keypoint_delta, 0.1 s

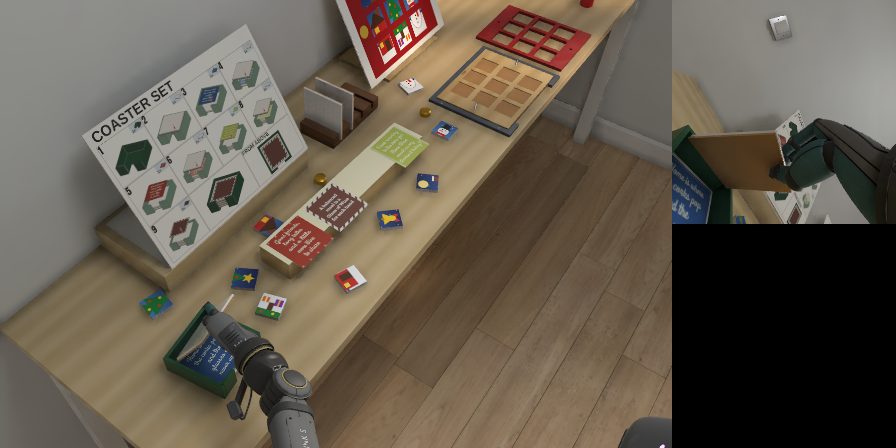R -205 968 614, -31 64 70, -59 -70 39, 1, tips 11 30 104, 18 43 105, 5 45 105. Base. Camera 1094, 0 76 65, 100 0 0

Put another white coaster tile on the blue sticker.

R494513497503493507508499503t506528486i498481489m499491495 B500500500
